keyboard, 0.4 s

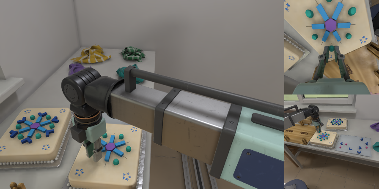R -125 451 375, 0 100 0, 83 0 -56, 16. Base. Camera 538, 2 54 84, 100 -3 0

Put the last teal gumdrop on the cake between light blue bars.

> f17 x2
